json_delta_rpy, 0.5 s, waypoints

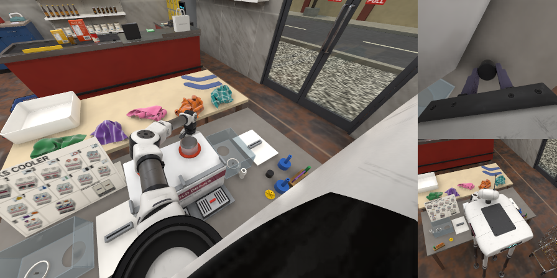R 790 -227 29, -13 14 -98, 70 71 1, 37. Base. Camera 238 -40 742, 58 -34 -74, -51 -86 0

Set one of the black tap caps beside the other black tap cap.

{"arm": {"position": {"x": -0.9, "y": -0.8, "z": 38.6}, "rotation": {"roll": 0.2, "pitch": 0.4, "yaw": -0.5}, "grip": 0.00}, "base": {"forward": -0.7, "left": 0.0, "turn_left": 0.0}}
